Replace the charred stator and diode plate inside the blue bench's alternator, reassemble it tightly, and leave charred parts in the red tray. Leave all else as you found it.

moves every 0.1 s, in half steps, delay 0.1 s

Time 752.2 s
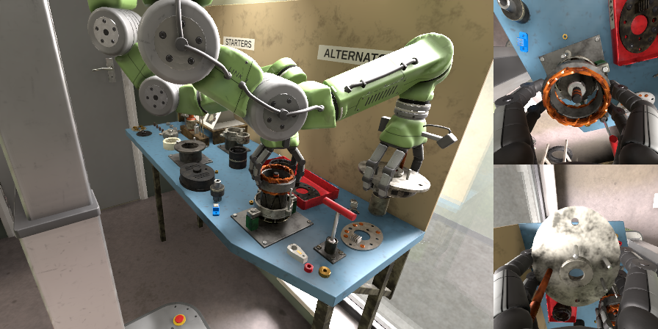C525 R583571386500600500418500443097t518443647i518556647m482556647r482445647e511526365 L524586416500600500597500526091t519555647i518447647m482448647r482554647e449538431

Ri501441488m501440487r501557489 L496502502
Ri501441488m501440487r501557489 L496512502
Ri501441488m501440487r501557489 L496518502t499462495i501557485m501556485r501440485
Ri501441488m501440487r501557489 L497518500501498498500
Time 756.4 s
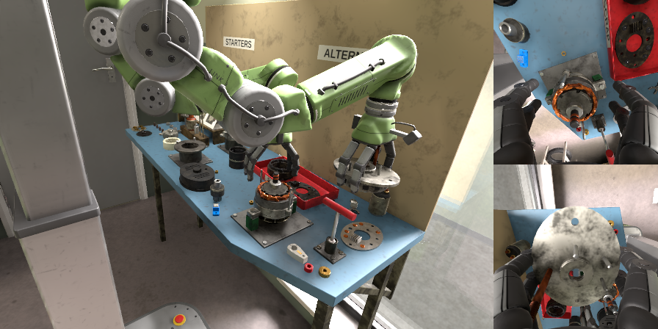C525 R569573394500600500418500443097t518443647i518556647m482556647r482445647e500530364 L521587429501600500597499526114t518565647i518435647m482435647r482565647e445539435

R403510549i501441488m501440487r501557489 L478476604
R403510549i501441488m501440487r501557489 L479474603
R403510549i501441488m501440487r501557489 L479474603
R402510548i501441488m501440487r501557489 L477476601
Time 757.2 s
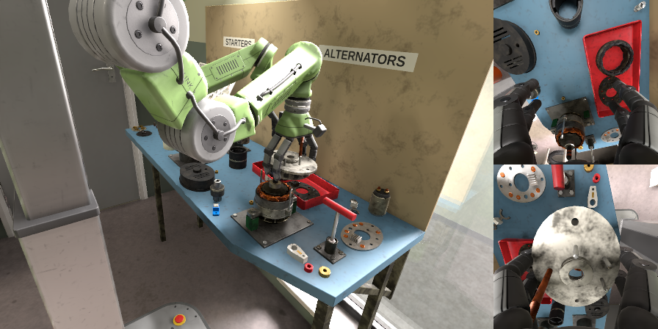C525 R530579414499600499418499443097t518443647i518556647m482556647r482445647e481535358 L513577472500600500597500526114t518565647i518435647m482435647r482565647e444535445

R481534510i501441488m501440487r501557489 L491488542
R494518500i501441488m501440487r501557489 L495494519
R498504499i501441488m501440487r501557489
R500498497502500501500i501441488m501440487r501557489 L498498499
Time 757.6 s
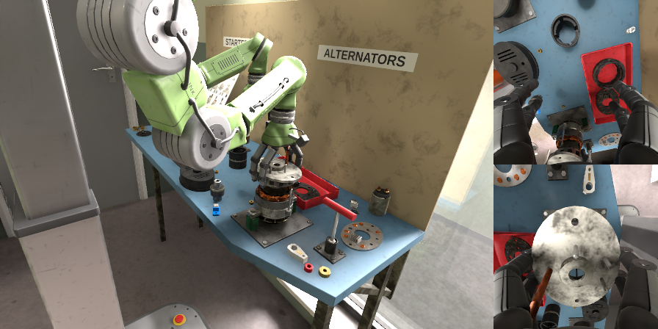C525 R524586417499600499418499443097t518443647i518556647m482556647r482445647e480538356 L511575483500600500597500526114t518565647i518435647m482435647r482565647e445533448

Ri501441488m501440487r501557489 L498498499500500500500
Ri501441488m501440487r501557489 L498498499
Ri501441488m501440487r501557489
R498506499i501441488m501440487r501557489
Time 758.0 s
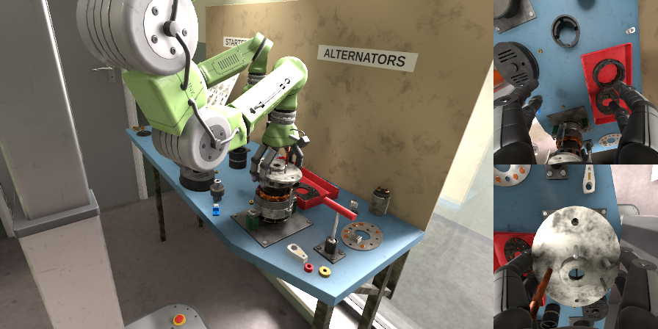C525 R524586417498600500418498443097t518443647i518556647m482556647r482445647e480538356 L511575483500600500597500526114t518565647i518435647m482435647r482565647e445533448

R498514499i501441488m501440487r501557489
R498518499i501441488m501440487r501557489
R500516500501500498500i501441488m501440487r501557489
R498518499i501441488m501440487r501557489
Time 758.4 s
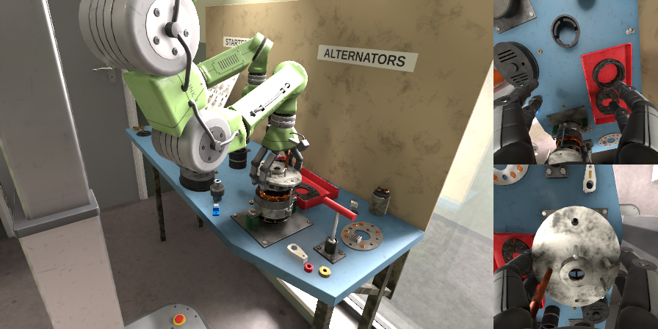C525 R524589417498600500418498443097t518443647i518556647m482556647r482445647e480538356 L511575483500600500597500526114t518565647i518435647m482435647r482565647e445533448

R498518499i501441488m501440487r501557489
R498520499i501441488m501440487r501557489
R498520499i501441488m501440487r501557489
R498522499i501441488m501440487r501557489
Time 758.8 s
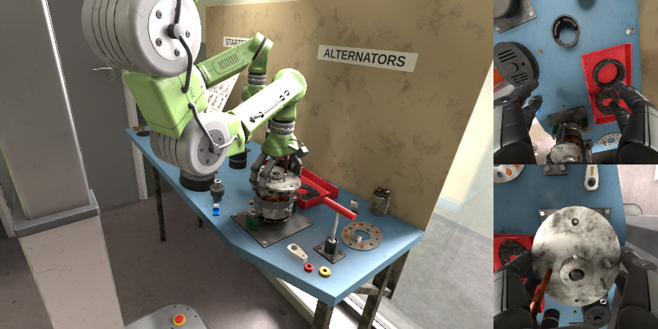C525 R524593417499600500418499443097t518443647i518557647m482556647r482445647e479539355 L511575483500600500597500526114t518565647i518435647m482435647r482565647e445533448

R500522500i501441488m501440487r501557489
R499522502i501441488m501440487r501557489
R498520499i501441488m501440487r501557489
R498516499i501441488m501440487r501557489
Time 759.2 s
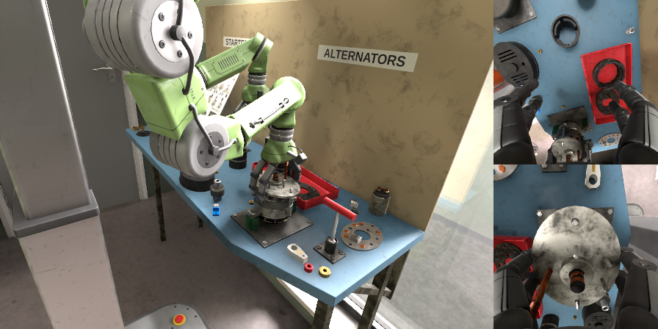C525 R524597417499600500418499443097t518444647i518557647m482557647r482445647e479540355 L511575483500600500597500526114t518565647i518435647m482435647r482565647e445533448

hold
hold
hold
R497514497t500518501i500468499m500468499r500530499
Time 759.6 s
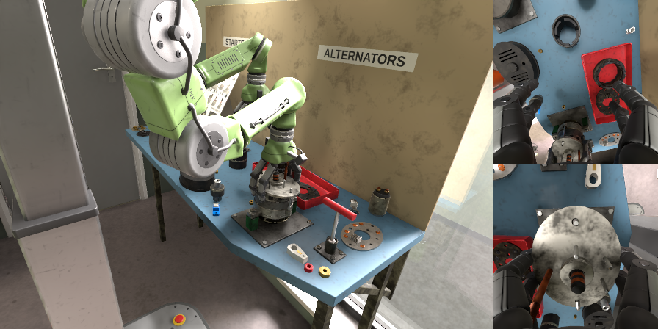C525 R524597417498600501418499443097t518444647i518557647m482557647r482445647e480540356 L511575482500600500597500526114t518565647i518435647m482435647r482565647e445533448

R497508497t500499500i500499500m500499500r500500501
R497504497t500499500i500501500m500501500r500499500
R497500497t500499500r500499500
R497498497t500499501i500501501m500501501r500499500
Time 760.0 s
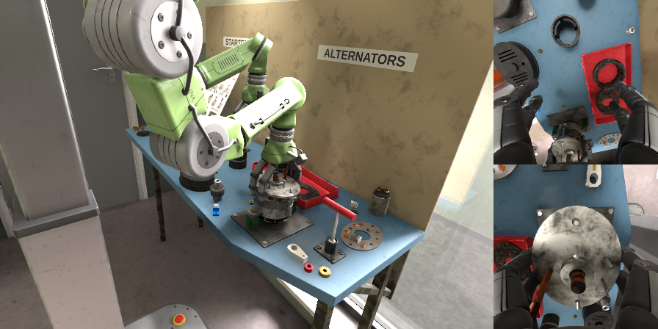C525 R524597417498600501418499443103t519441647i518559646m482559646r482443647e479540355 L511575483500600500597500526114t518565647i518435647m482435647r482565647e445533448

Ri500501501m500501501r500498500
Rt500492500i500508501m500508501r500489500
Rt500489500i500513500m500513500r500486500
Rt500488498i500509499m500510499r500489499
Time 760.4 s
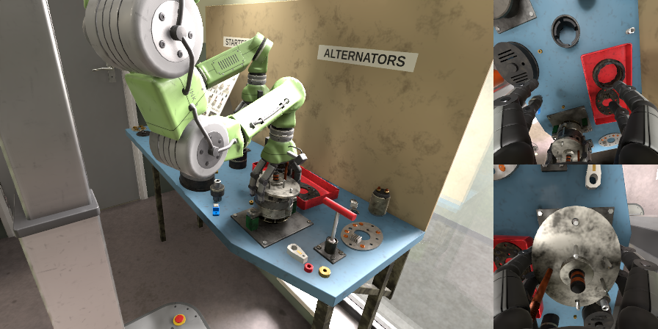C525 R524597417499600501418499443110t519437647i518563647m482562647r482440647e479540355 L511575483500600500597500526114t518565647i518435647m482435647r482565647e445533448

R500496500t500495499m500504499
R500486500t499500500i500499500
R498476499t500502501m500499500
R498466499
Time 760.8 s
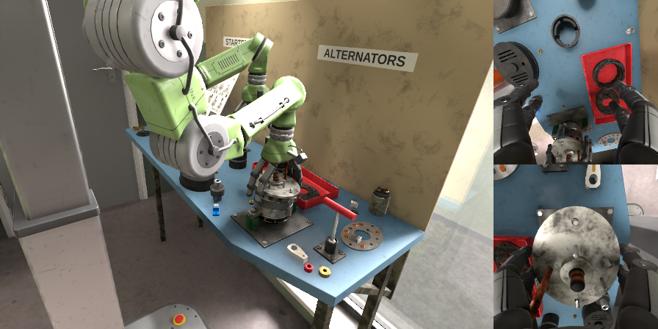C525 R524596417498600500418499443126t519427646i518571647m482572647r482429647e479540355 L511575483500600500597500526114t518565647i518435647m482435647r482565647e445533448

R498458499
R498450499
R498444499
R498436499
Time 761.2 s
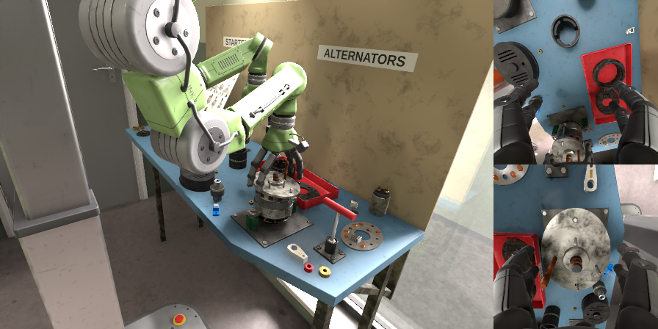C525 R524587417499600501418499443126t519429647i518571647m482571647r482429647e480538356 L511575483500600500597500526114t518565647i518435647m482435647r482565647e445533448

R497432500
R497444500
R498462499
R498482499
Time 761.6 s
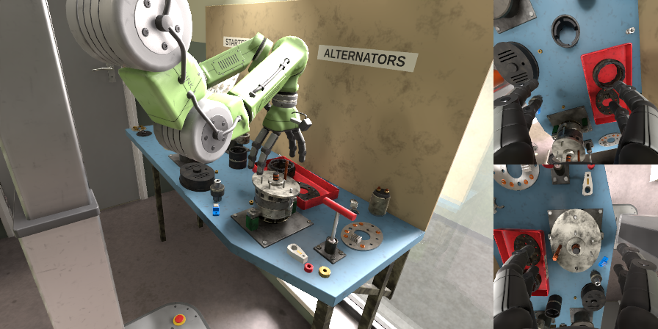C525 R524574417499600501418499443126t519429647i518571647m482571647r482429646e481534357 L511575483500600500597500526114t518565647i518435647m482435647r482565647e445533448

R498494499
hold
hold
hold
hold
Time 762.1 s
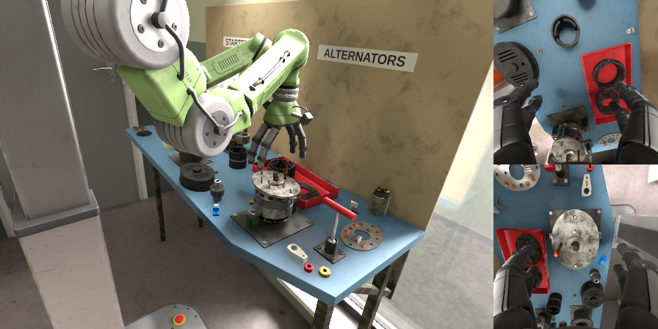C525 R524572417498600501418499443126t519429647i518571647m482571647r482429646e481533358 L511575483500600500597500526114t518565647i518435647m482435647r482565647e445533448

R500500497
hold
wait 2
R512496492500486500500t500505500i500495500m500494500r500506500 Lt500495500i500505500m500505500r500495500
R531494485500468500500t500511500i500490500m500489500r500512500 Lt500489500i500511500m500510500r500490500
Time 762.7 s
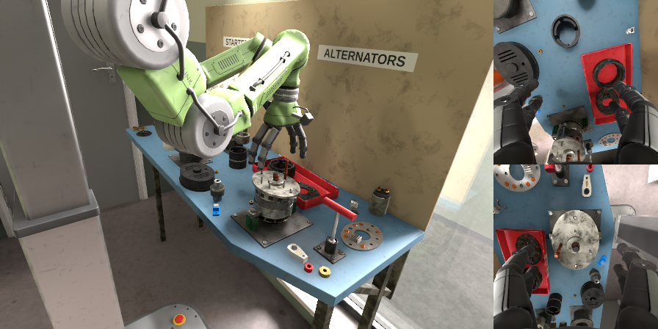C525 R524572417498600500418499443126t519429647i518571647m482571647r482429646e481533358 L511575483500600500597500526114t518565647i518435647m482435647r482565647e445533448

R559498471501442498500t500511500i500489500m500488500r500512500 Lt500489500i500511500m500511500r500489500
R582504462501420498500t500509500i500490500m500489500r500511500 Lt500492500i500511500m500511500r500489500
R595516455501408498500t500506500i500490500m500489500r500512500 Lt500495500i500511500m500511500r500489500
R601526454501402498500t500505500i500489500m500488500r500512500 Lt500496500i500511498m500511499r500489498
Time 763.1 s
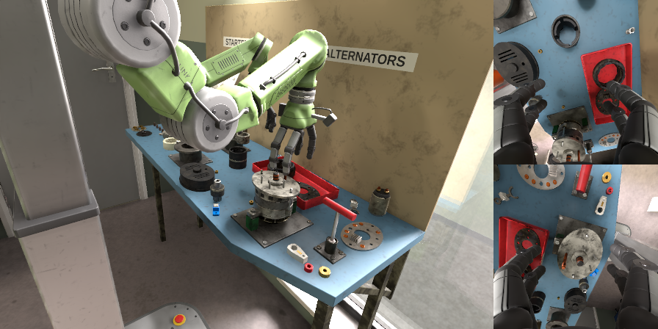C525 R536572412498600500445499417103t519441647i518560647m482559647r482442647e483530360 L511575483500600500597500526091t518554647i518446647m482446647r482554647e445533448

R601532452501402496500t500505500i500490500m500488500r500512500 Lt500495499i500512493m500511494r500489493
R600536453501402496500t500506500i500489500m500488500r500512500 Lt500493500i500512488m500512489r500488488
R591550457501410496500t500508500i500489500m500488500r500512500 Lt500492497i500512486m500513485r500488486
R579566462501420496500t500509500i500489500m500488500r500512500 Lt500491494i500511490m500511489r500489490
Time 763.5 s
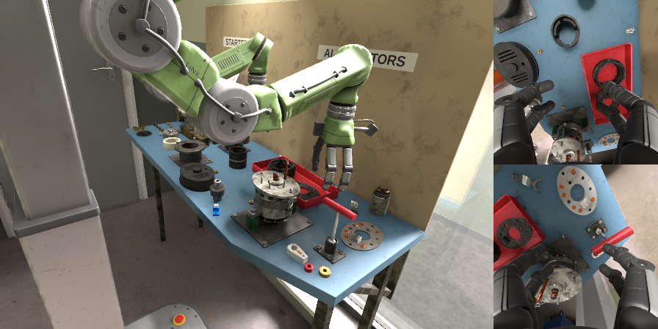C525 R557579402498600500512501401085t519447647i518548647m482545647r482456647e492528363 L511575483500600500597500526070t518548647i518462641m482461642r482539641e445533448

R559586471500442497500t500509500i500489500m500488500r500512500 Lt500492491i500510495m500510494r500490495
R541602479500458497500t500509500i500488500m500488500r500512500 Lt500490487i500510498m500510498r500490498
R530606486500468497500t500509500i500488500m500489500r500511500 Lt500490489i500506499m500506499r500494499
R525600489501474496500t500511500i500489500m500495500r500505500 Lt500491493i500505499m500506499r500494499
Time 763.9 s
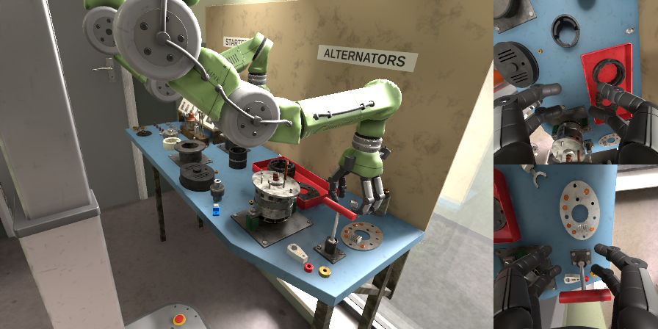C525 R570596396498600500554501416061t519458647i518535647m482531647r482470647e500530365 L511575483500600500597500526046t518536638i518474631m482474631r482526631e445533448

R518576491501482496500t500512500i500494500m500495500r500504500 Lt500493498i500504500m500505500r500496500
R509550495503488497500t500513500i500495500 Lt500493499
R504524498t500509498i500486496m500485496r500514496 Lt500494500r500498500
R498508499t500503500i500498500m500499500r500501500 Lt500495500
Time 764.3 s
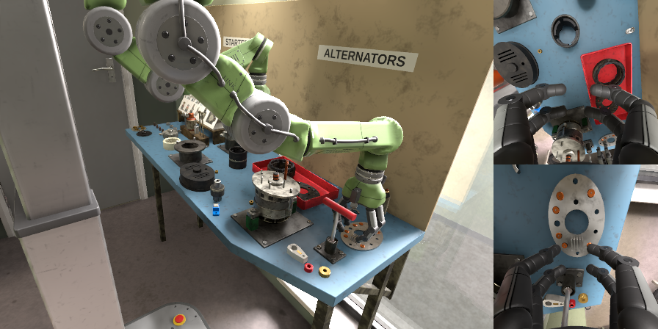C525 R575612394499600500566501425037t519472647i518525647m482524647r482476647e505533366 L511575483500600500597500526030t518525631i518480631m482480631r482520631e445533448

Rt500501500i500501500 Lt500496500
Lt500499499i500504499m500503499r500496499
Lt500496497i500509496m500508496r500491496
Lt500499500i500499500m500499500r500500501
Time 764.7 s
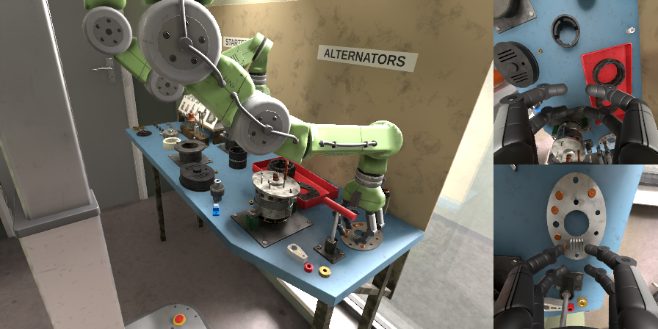C525 R575614394500600501566501425030t519476647i518522647m482522647r482478646e505533366 L511575483500600500597500526023t518520630i518481631m482481631r482519630e445533448

R500504500498500499500r500499500 Li500497501r500503501
R501514498 Lm500495502r500505502
R501520498 Lm500498501
R500522500
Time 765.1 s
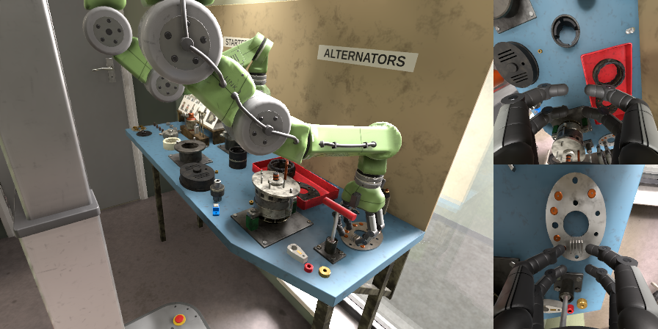C525 R575615394500600500566500425031t519476647i518523647m482523647r482477647e505533366 L511575483500600500597500526021t518519630i518482630m482481630r482518630e445533448

R498516499
hold
hold
hold
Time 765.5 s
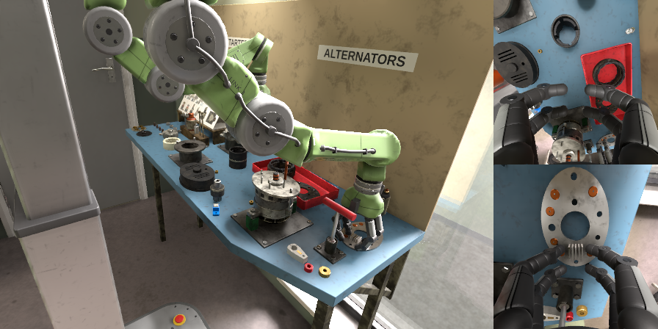C525 R575618394500600500566500425031t519476647i518523647m482523647r482477647e506534366 L511575483500600500597500526022t518519630i518481630m482481631r482519631e445533448

Rt500506500i500494500m500494500r500506500
Rt500512500i500489500m500489500r500511500
Rt500505498i500494498m500494498r500506498
Rt500511495i500483493m500483493r500517493
Rt500518490i500472485m500475486r500525486
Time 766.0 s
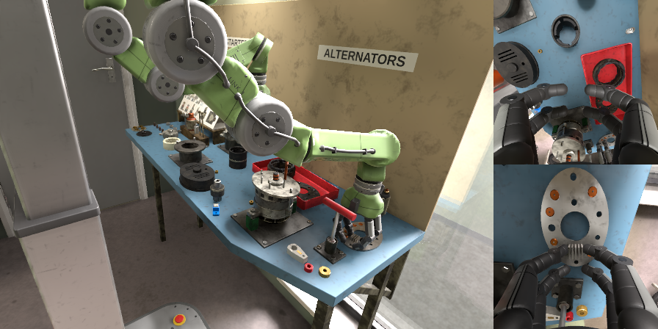C525 R575618394500600500566500425019t519483647i518518647m482515647r482484647e506534366 L511575483500600500597500526022t518519630i518481630m482481631r482519631e445533448

Rt500523489i500468483m500472484r500528484
R499492502t500522489m500480488r500520489 L498498506
R497482500t500524488i500467482m500478488r500521488 L499498517
R496466502500504500500t500525488i500466482r500522488 L502498535
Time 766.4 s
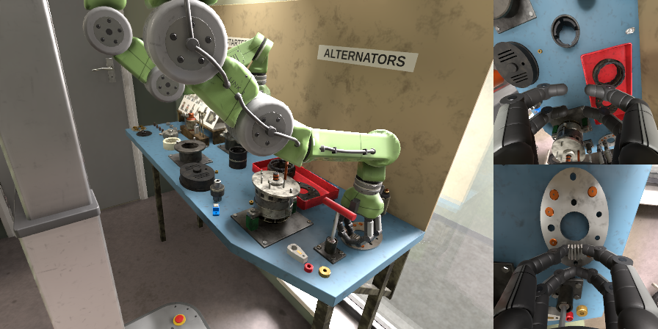C525 R575618394500600500566500425016t519484645i518515645m482505641r482495641e506534366 L511575483500600500597500526022t518519630i518481630m482481631r482519631e445533448

R492448504500508500500i500466481m500477487r500523487 L504500551
R481428510497514500500t500526487i500464479m500476485r500524485 L503500552
R469410518498522499500t500525487r500524485 L501500543
R461398522498530499500 L498498527
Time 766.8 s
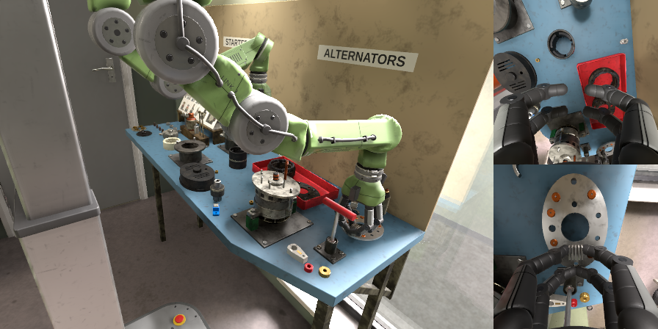C525 R573608395500600499562499422016t519485645i518516645m482505642r482495642e503533366 L512575492500600500597500526022t518519630i518481630m482481631r482519631e449532453

R458394522498534499500 L497498510
R451398527498540499500
R440408534498548499500
R428424539498558499500
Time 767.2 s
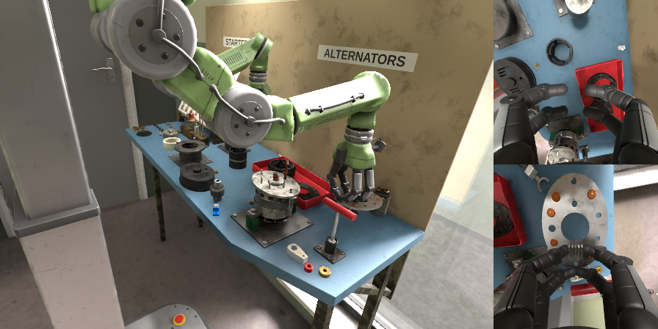C525 R565587400502600498542498409015t519485645i518516645m482505642r482495642e496530364 L512575496500600500597500526022t518519630i518481630m482481631r482519631e450531454

R419438547498566499500
R409450552498574499500
R405458554498578496500
R402468554498578496500
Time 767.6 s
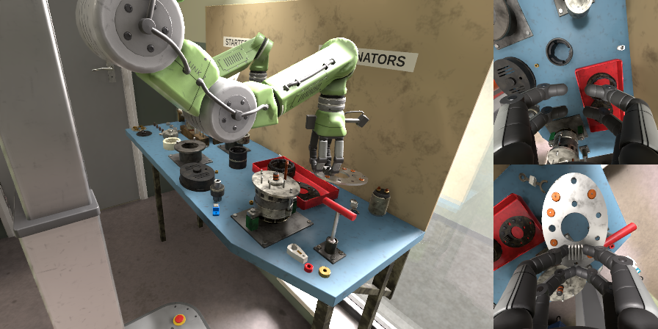C525 R549574409503600496497496400015t519485645i518516645m482505642r482495642e489528364 L512575496500600500597500526022t518519630i518481630m482481631r482519631e450531454

R400478554500580494500 L498498499
R402490554500580494500
R405496554500578494500
R421500544501564496500
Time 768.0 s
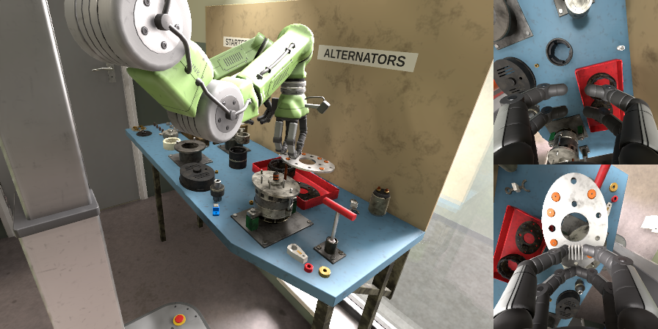C525 R529569420505600493444497417015t519485645i518516645m482505642r482495642e485529363 L512575496500600500597500526022t518519630i518481630m482481631r482519631e450531454

R443506530501546496500
R467506517501526498500 L498498499
R485502506500510500500
hold
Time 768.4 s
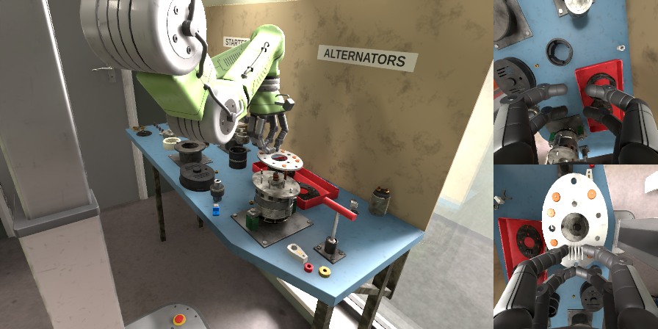C525 R517570427506600492419500442015t519485645i518516645m482505642r482495642e484531365 L512575496500600500597500526022t518519630i518481630m482481631r482519631e450531454

R500498497500500500500
hold
hold
hold
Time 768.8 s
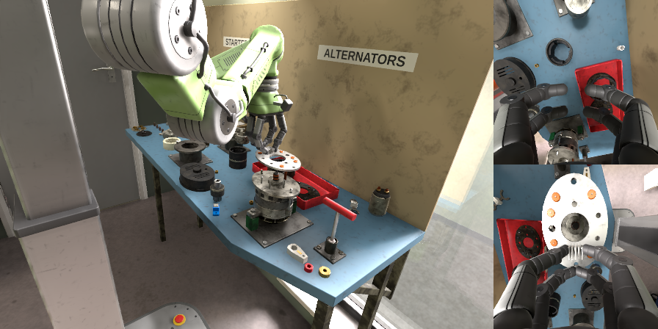C525 R517570428505600492418500442015t519485645i518516645m482505642r482495642e484531365 L512575496500600500597500526022t518519630i518481630m482481631r482519631e450531454

L500500497
hold
L500498497
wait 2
R498506499498502499500
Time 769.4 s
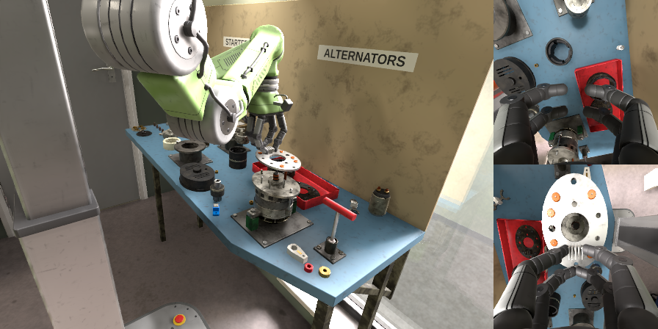C525 R517570428505600492418500442015t519485645i518516645m482505642r482495642e484531365 L513575496500600500597500526022t518519630i518481630m482481631r482519631e450531454

R500514497497502497500
R500522497e500504500
R500526497498500499500e498502496
R497530497e498504496
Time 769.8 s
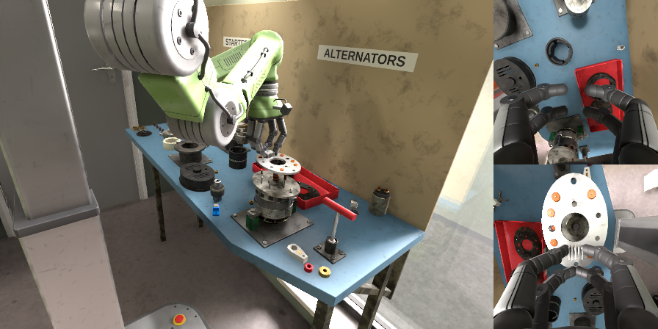C525 R517574428506599490418500443015t519485645i518516645m482505642r482495642e484532365 L513575496500600500597500526022t518519630i518481630m482481631r482519631e450531454

R497530497e498508496
R497530497
R498530499
R498530499
